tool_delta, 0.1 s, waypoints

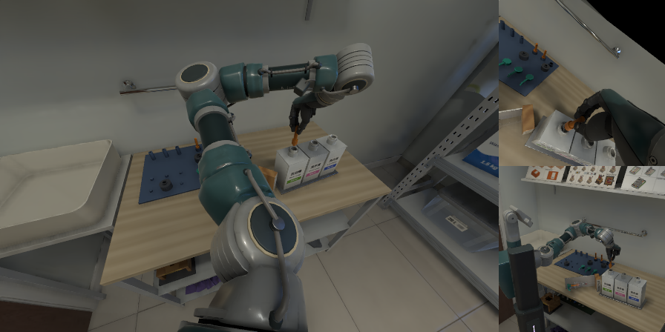R 158 300 467, 0 100 -1, -34 1 94, 3, tips 16 39 124, 24 57 125, 7 56 125, -10 43 56, -22 42 51. Base. Head -84 45. Camera 565, 0 71 70, 100 0 0

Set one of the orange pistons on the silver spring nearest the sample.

R498498509495500500497t500513496i498493498m500494497r500500500l500500500 B500500500 E501500
